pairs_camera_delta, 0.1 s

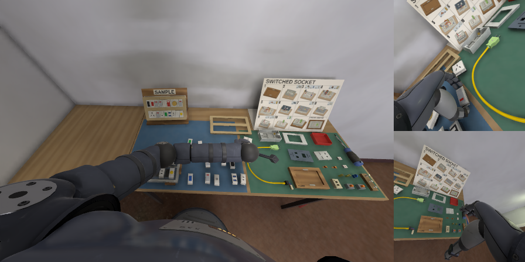R 528 86 317, 0 60 80, 46 -71 53, 96, tips 15 -12 123, 21 106 124, 4 106 125, -13 107 122, -28 104 102. L 235 120 694, 0 60 80, -31 76 -57, 53, tips 15 -13 124, 24 -81 125, 6 -81 125, -10 -41 66, -21 -39 60. Base. Camera 656, 0 -60 -80

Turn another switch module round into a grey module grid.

R: position x=+0 y=+0 z=+0 | L: position x=+0 y=+0 z=+0 grip=-20 thumb thumb_x=+0 thumb_y=-6 thumb_z=+0 index index_x=+0 index_y=+6 index_z=+0 middle middle_x=+0 middle_y=+6 middle_z=+0 ring ring_x=+0 ring_y=+0 ring_z=+0 little little_x=+1 little_y=+0 little_z=-1
